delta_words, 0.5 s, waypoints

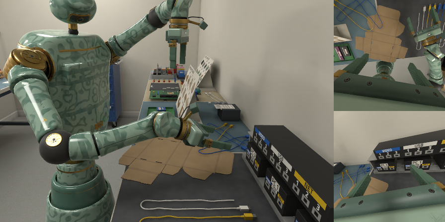R 176 346 715, 91 32 25, 25 3 -97, 110. L 43 128 888, 0 100 0, -33 0 -94, 110. Base. Camera 1340, 1 34 94, 100 -2 0

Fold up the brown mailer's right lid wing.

R left 8 down 24 near 3 tipnear 5 cw 10 tipleft 24 L right 0 B500500500
